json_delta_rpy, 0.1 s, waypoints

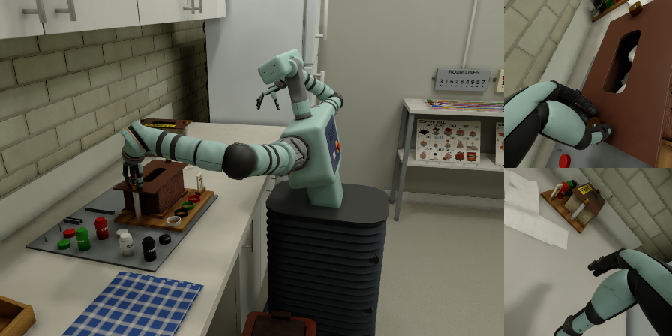R 326 -392 193, 0 0 -100, 100 0 0, 81, tips 13 -10 103, 18 89 104, 3 90 105. L 519 460 142, 0 0 -100, -84 54 0, 20, tips 23 -24 104, 20 -58 105, 4 -55 104. Base. Camera -151 1392 640, 28 -88 -38, -95 -30 -1

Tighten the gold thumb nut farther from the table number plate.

{"right": {"position": {"x": 0.1, "y": 0.8, "z": 0.3}, "rotation": {"roll": 0.0, "pitch": -0.1, "yaw": 0.0}, "thumb": {"thumb_x": 0.0, "thumb_y": 0.1, "thumb_z": 0.0}}, "left": {"position": {"x": -0.4, "y": 1.0, "z": 0.0}, "rotation": {"roll": -0.1, "pitch": 0.3, "yaw": 0.3}, "grip": 0.30, "thumb": {"thumb_x": -8.7, "thumb_y": 3.0, "thumb_z": 0.0}, "index": {"index_x": 0.0, "index_y": -0.5, "index_z": 0.0}, "middle": {"middle_x": 0.5, "middle_y": -2.8, "middle_z": 0.0}}, "base": {"forward": 0.0, "left": -0.2, "turn_left": 0.0}}
